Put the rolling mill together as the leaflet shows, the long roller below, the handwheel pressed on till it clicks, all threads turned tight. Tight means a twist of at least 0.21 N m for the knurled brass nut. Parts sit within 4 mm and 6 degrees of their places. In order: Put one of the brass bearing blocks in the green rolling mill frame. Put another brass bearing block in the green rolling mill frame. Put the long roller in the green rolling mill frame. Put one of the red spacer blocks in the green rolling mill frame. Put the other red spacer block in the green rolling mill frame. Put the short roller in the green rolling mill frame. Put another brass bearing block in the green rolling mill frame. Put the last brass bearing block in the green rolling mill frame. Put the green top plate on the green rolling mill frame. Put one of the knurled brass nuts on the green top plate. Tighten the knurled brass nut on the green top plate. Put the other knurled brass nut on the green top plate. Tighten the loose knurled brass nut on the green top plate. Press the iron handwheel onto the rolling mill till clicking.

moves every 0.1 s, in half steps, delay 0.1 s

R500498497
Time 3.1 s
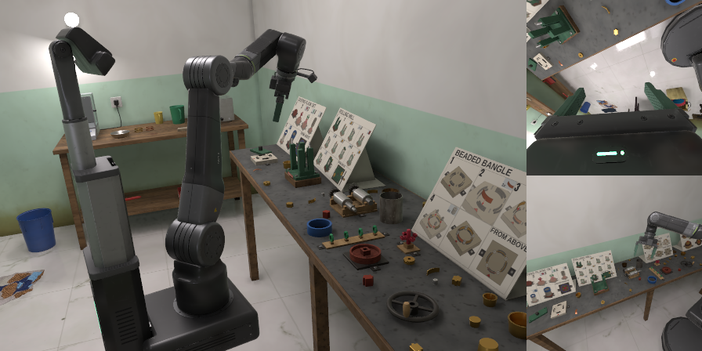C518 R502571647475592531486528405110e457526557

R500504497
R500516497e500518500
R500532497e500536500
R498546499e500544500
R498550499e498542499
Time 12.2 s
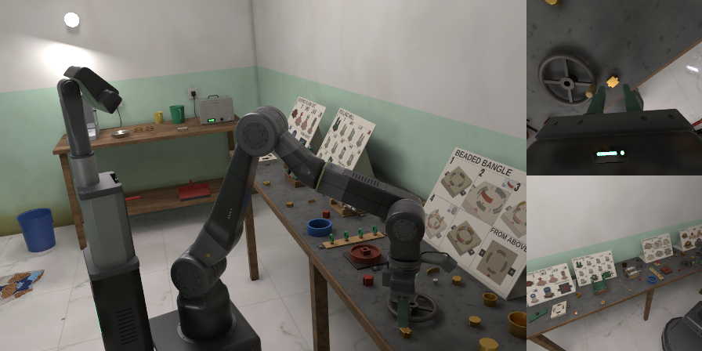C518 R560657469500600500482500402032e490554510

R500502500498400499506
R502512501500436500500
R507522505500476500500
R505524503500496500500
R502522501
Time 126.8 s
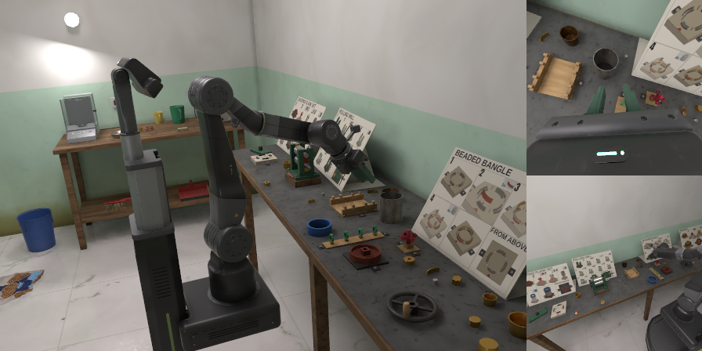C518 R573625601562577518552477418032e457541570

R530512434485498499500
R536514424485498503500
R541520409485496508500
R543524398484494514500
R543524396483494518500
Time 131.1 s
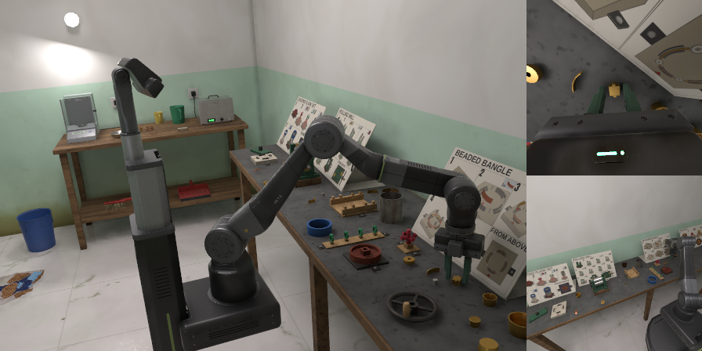C518 R608665517500600500582500442020e530571552

hold
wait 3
R498464499
R500430500498500499500
R500404500494500490500
R502402501492500480500
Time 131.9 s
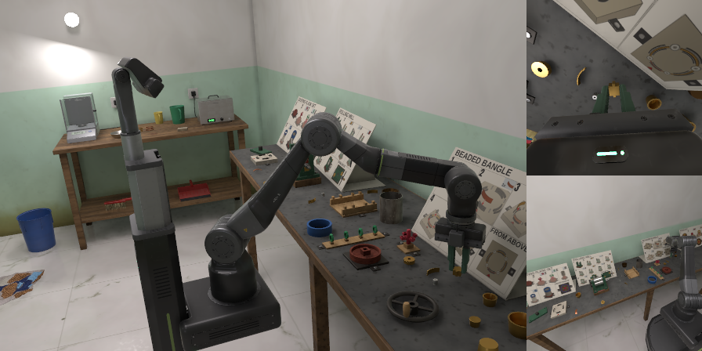C518 R608656516501600499582499442019e528569553

R505412498491500470500
R508434497488500467500
R508450497487500464500
R505460498487500464500
R504468500489500469500
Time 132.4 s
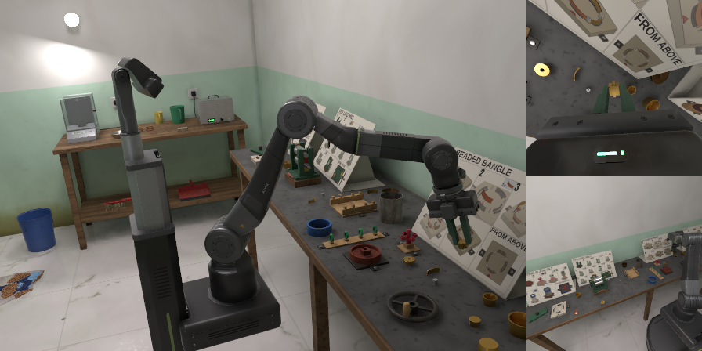C518 R611636515532594488576467444019e510556558

R504476500491500475500
R502488501494500486500
R497496501498500495500
hold
hold
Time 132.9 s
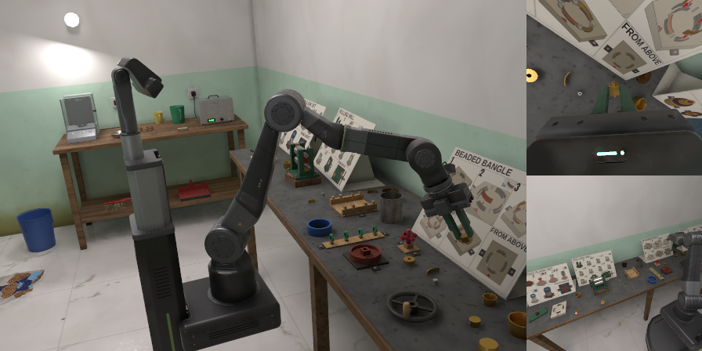C518 R611634515543589485572456446019e505553559

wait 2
B500503499
B499508498
B499514497
B499520497
B498525495
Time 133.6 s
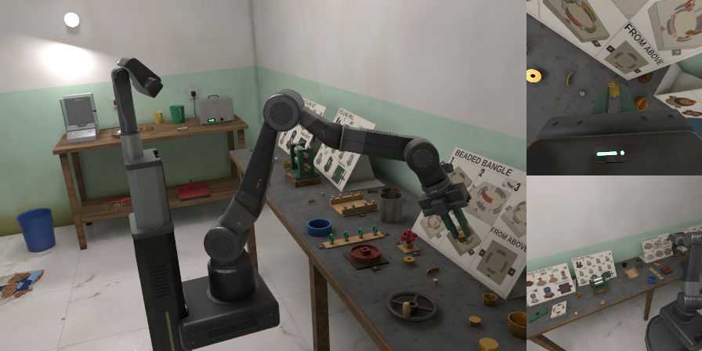C518 R609634518542589484571456445019e503553563

B498530494
B498536493
B497541492
B497546491
B497550490
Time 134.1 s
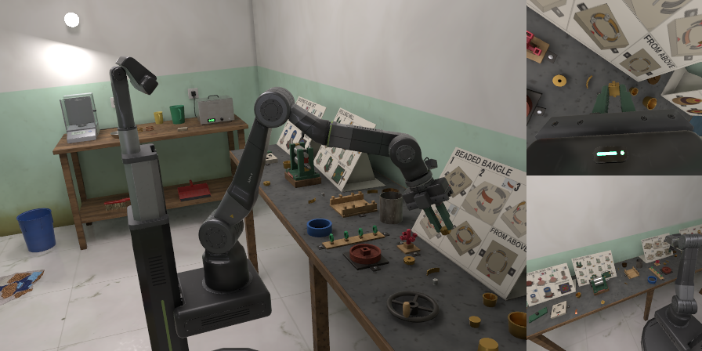C518 R601634531542589483570456444019e496553580

B496554489
B496558489
B496562488
B496565487
B496568486
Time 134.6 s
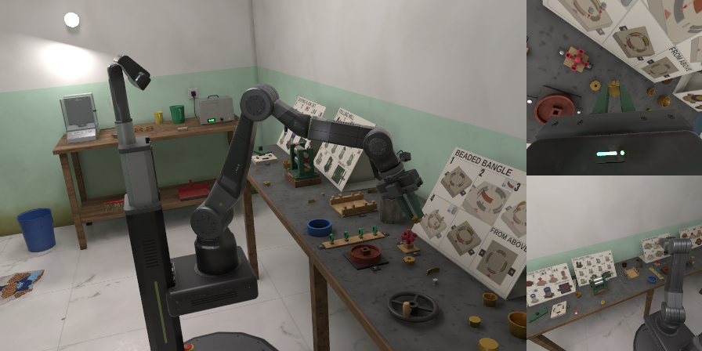C518 R590634550541589482568456441019e487553601

R497496501 B496570486
B496572486
B495574486
B495575485
B495575485
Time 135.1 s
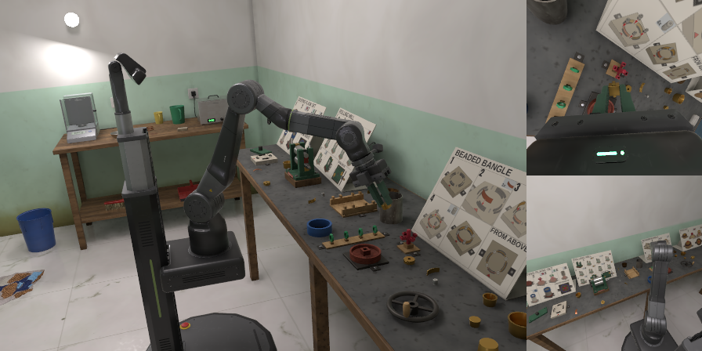C518 R574633581540589479564457437019e473553641

B496575485
B496575485
B496575485
B495574486
B495572486
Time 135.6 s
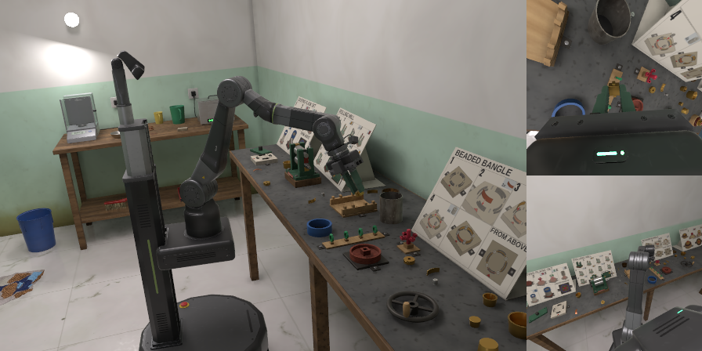C518 R560633611539589477561456434019e463553677

B495570486
B496567486
B496564487
B496561488
B496558489
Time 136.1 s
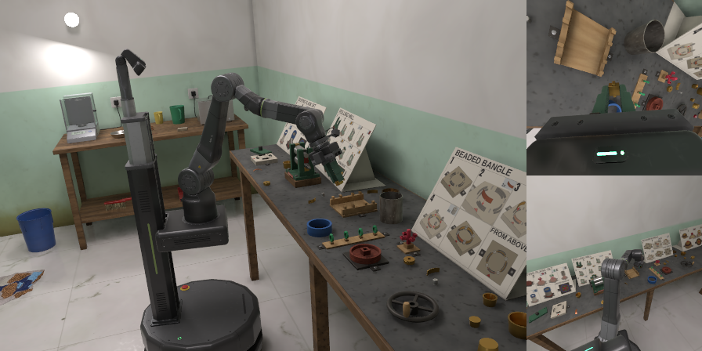C518 R550633636538589475558456431019e457553703

B497554490
B497550490
B497545491
B497540492
B498535493
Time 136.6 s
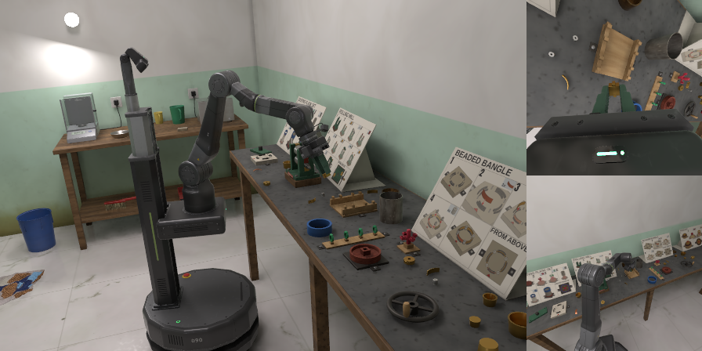C518 R542633660537589474555456429019e451553732

B498530494
B498524495
B499518496
B499513497
B500507499
